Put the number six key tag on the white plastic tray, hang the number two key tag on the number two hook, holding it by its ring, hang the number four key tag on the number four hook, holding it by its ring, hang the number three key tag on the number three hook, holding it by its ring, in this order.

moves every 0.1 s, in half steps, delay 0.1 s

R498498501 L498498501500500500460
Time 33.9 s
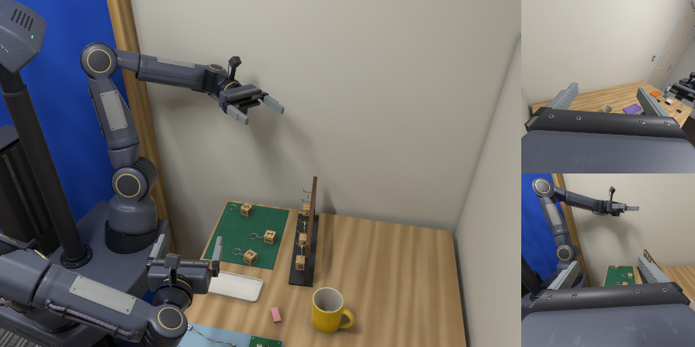C537 R462675426508507599600499492110e388637378 L502653514563507422423488437110e392626544

L497508497501496504460
L499524489504492509460
L500548477508484519500
L502574468511474530460
L504596460516466533460
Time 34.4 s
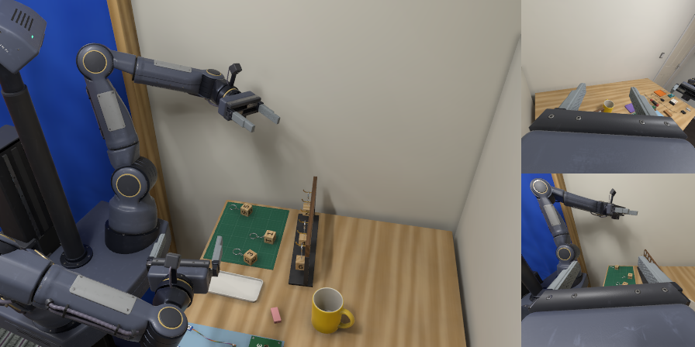C537 R462675426508507599600499492110e388637378 L503663510569519431433481428070e388627543

L505608456523464533470
R498500499 L504612453525466529500
L504612453526468525500
L504610453526472521500
L504608453523476516500
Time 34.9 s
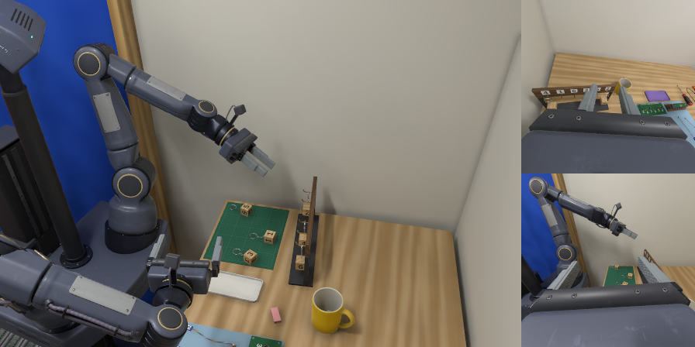C537 R462675426508507599600499492110e388637378 L505692497577550460462485409040e394625541

L502612451519478513500
L502608451516480508500
L504604452515482504500
L506598454513484499500
L502584459509486496500
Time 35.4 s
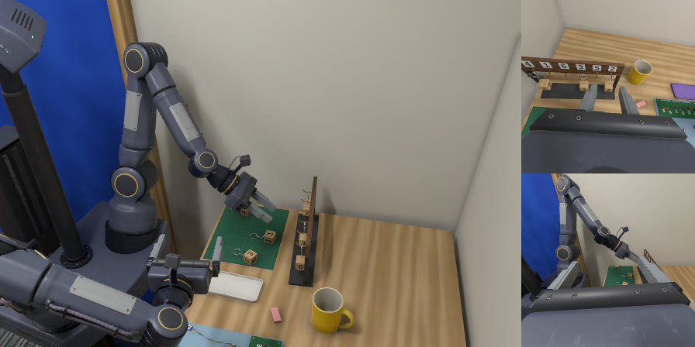C537 R462675426508507599600499492110e387637378 L506720484578560482479497402040e432627539

L502558469504490493500e602530448
L498532483e559520464
L500512494501498498500
hold
hold
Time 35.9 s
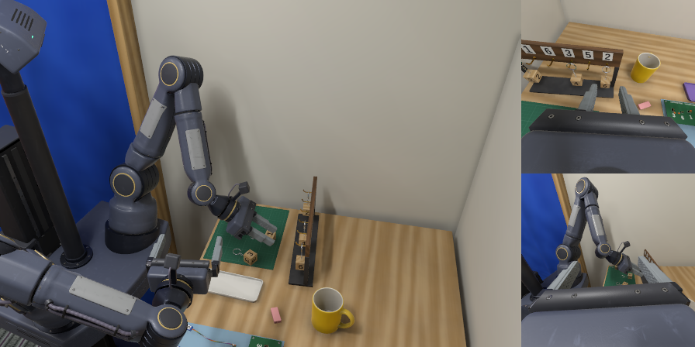C537 R462675426508507599600499492110e387637378 L507729479581558487484500401040e447632532

L498498501
hold
hold
L497498503
hold
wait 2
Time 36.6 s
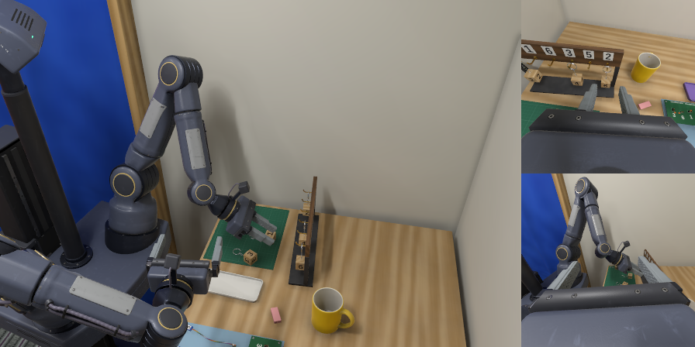C537 R462675426508507599600499492110e387637378 L506729480581558486484500401040e447632532

L513506499
L528514497
L542520496
L548524498
L552526497
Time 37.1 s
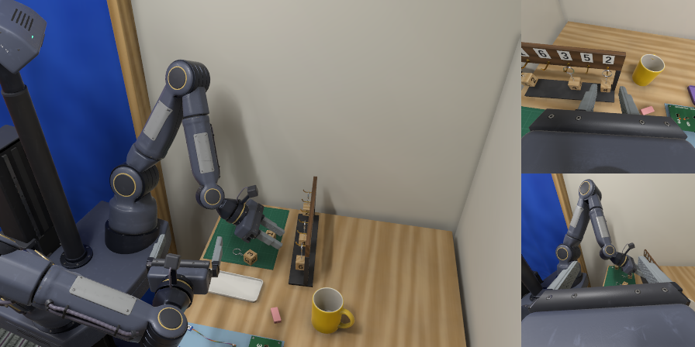C537 R462675426508507599600499492110e387637378 L516734479581558487484500401040e453635531

L550526497
L538518497
L528512497
L521510497
L517508498
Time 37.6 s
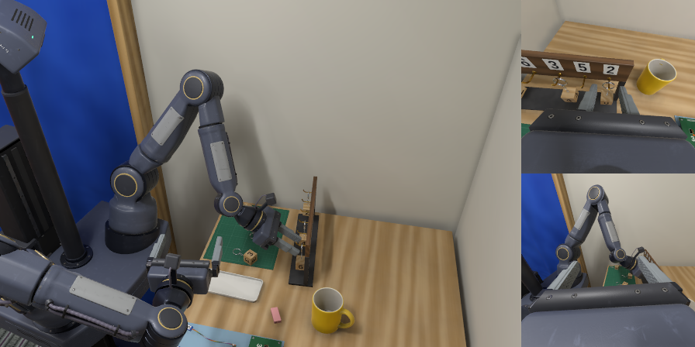C537 R462675426508507599600499492110e387637378 L525738478581558487484500401040e461641529

L508504500
L502500501
hold
L498498499500500500460
hold
hold
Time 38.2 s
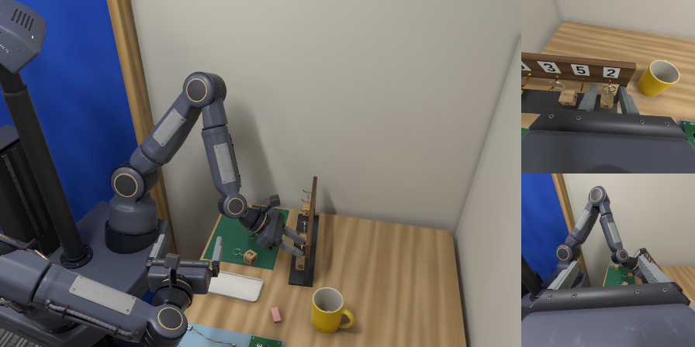C537 R462675426508507599600499492110e387637378 L526739478581558487484500401032e462642529

hold
hold
hold
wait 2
L491490502
L484482504
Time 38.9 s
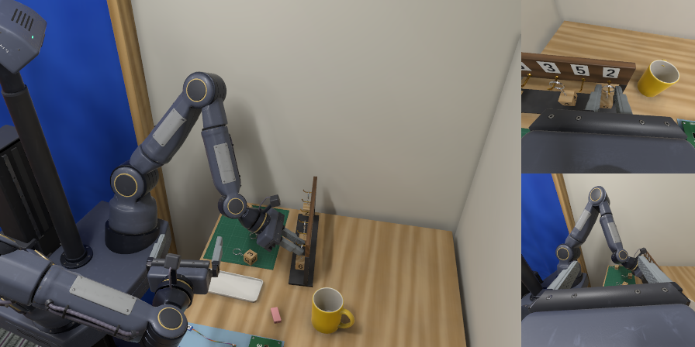C537 R462675426508507599600499492110e387637378 L526738478581558487484500401024e461641529

L476480504
L472482505
L459486508
L447488507
L432494501501500502500
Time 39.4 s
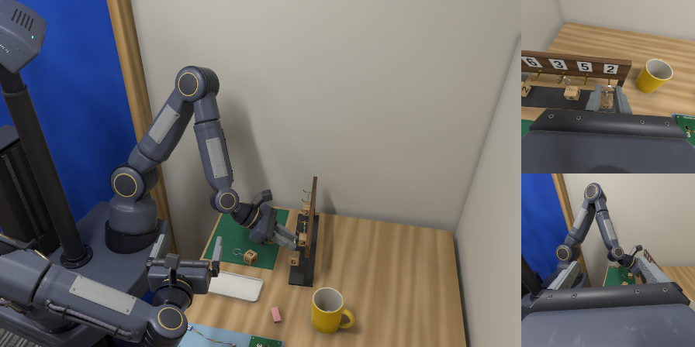C537 R462675426508507599600499492110e387637378 L518734479581558487484500401024e455637531

L418502491502500509500
L405510477502498515500
L395516467503496519500
L394518462505496522500
L400518464503498519500
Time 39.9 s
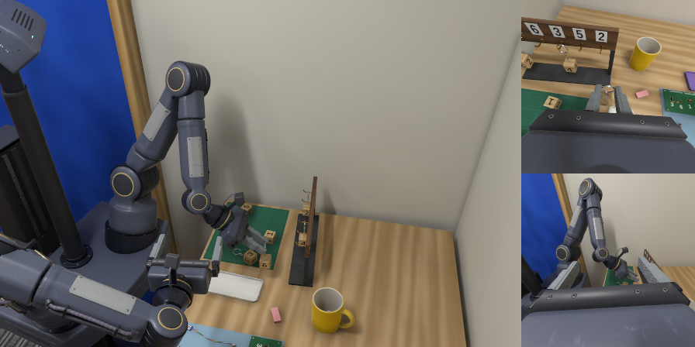C537 R462675426508507599600499492110e387637378 L495736474574566489485500401024e451633525

L423514472502498515500
L447510482501498511500
L471504491
hold
hold
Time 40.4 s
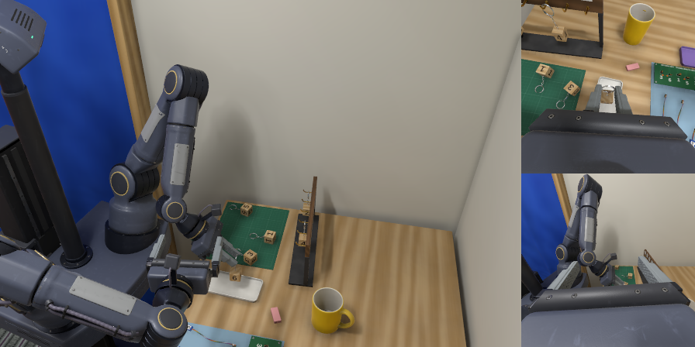C537 R462675426508507599600499492110e387637378 L480739468567574491487500401024e452633519

hold
hold
hold
L500500500
hold
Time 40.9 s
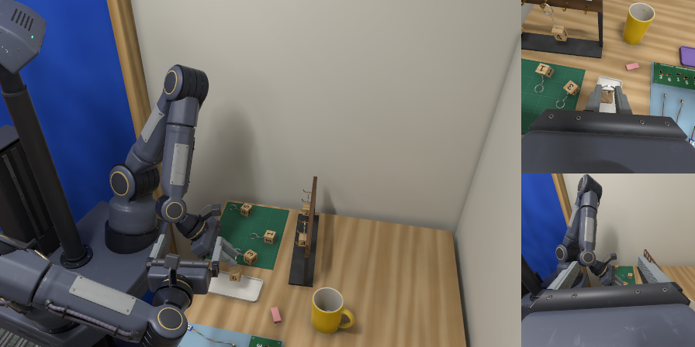C537 R462675426508507599600499492110e387637378 L480739468567574491487500401024e452633519

hold
L500498500
hold
hold
hold
L498516501
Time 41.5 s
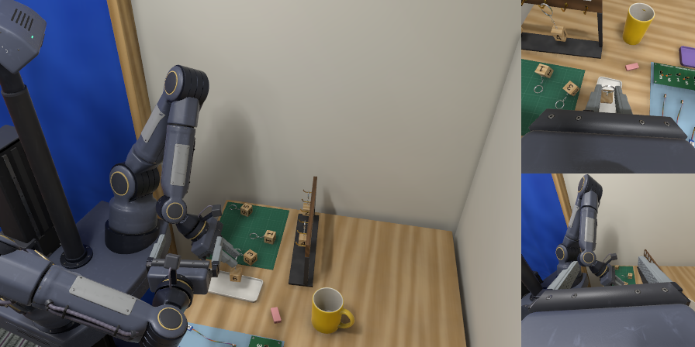C537 R462675426508507599600499492110e387637378 L481739468567574491487500401024e452633519

L498534501
L496542501
L493540502
L484534504
L476528506
